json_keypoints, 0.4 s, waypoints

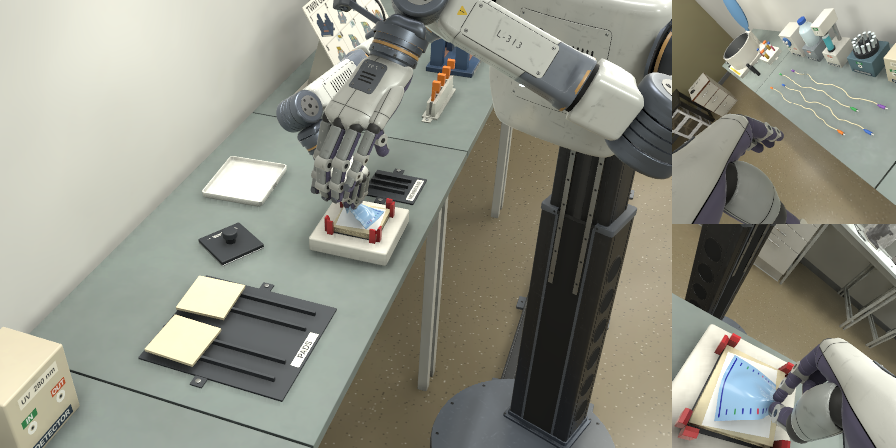R 224 -363 100, 0 1 -100, -20 98 1, 0, tips 16 39 123, 17 53 124, 6 45 62, -10 43 56, -22 41 51. L 625 -14 517, 0 0 -100, -100 0 0, 96, tips 15 12 123, 21 -106 124, 4 -106 125, -13 -107 122, -28 -104 102. Base. Camera 1282 550 1051, -60 -54 -58, -66 75 -2
{"right": {"points": [224.4, -364.1, 219.7, 225.8, -373.1, 99.6, 221.8, -353.5, 99.8], "thumb": [16.0, 38.9, 123.2], "index": [17.4, 52.9, 123.9], "middle": [6.4, 45.0, 62.5], "ring": [-10.3, 42.5, 55.9], "little": [-21.7, 41.5, 51.3]}, "left": {"points": [624.6, -14.3, 637.1, 566.7, -14.4, 517.1, 682.7, -14.3, 517.1], "thumb": [15.1, 12.0, 123.1], "index": [21.1, -105.7, 124.2], "middle": [4.0, -106.2, 125.3], "ring": [-12.5, -106.9, 121.6], "little": [-28.1, -104.4, 102.2]}, "base": [0.0, 0.0, 0.000]}

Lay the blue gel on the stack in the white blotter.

{"right": {"points": [224.7, -366.4, 218.9, 226.0, -375.4, 98.8, 222.4, -355.8, 98.9], "thumb": [16.9, 49.0, 119.7], "index": [18.8, 42.9, 119.7], "middle": [6.3, 44.8, 63.1], "ring": [-10.5, 42.2, 56.1], "little": [-21.1, 40.9, 51.5]}, "left": {"points": [624.7, -14.2, 637.0, 566.7, -14.3, 517.0, 682.7, -14.2, 517.0]}}
